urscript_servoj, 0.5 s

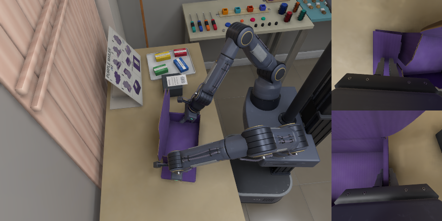R joints -30 48 -2 101 -64 32 83, 523 1 823, 46 0 -89, -3 -100 -1, 13. L joints 12 41 0 78 -9 61 -13, 540 293 834, -2 -21 -98, -9 -97 21, 13. Torso joints 440. Base. Camera 525 707 1928, 7 -57 -82, -100 -4 -5
servoj([-0.5309, 0.8355, -0.0302, 1.7628, -1.1256, 0.5512, 1.4443]) # right
rq_move(225) # right
servoj([0.2141, 0.7104, -0.0086, 1.3628, -0.1568, 1.0577, -0.2352]) # left
rq_move(225) # left
set_torso([0.440])
set_base([0.000, 0.000, 0.0000])

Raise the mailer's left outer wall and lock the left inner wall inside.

servoj([-0.5564, 0.8559, -0.0674, 1.7722, -1.1721, 0.5240, 1.5043]) # right
rq_move(229) # right
servoj([0.2519, 0.6998, -0.0025, 1.2935, -0.1416, 1.1426, -0.2844]) # left
rq_move(226) # left
set_torso([0.439])
set_base([0.000, 0.000, 0.0002])
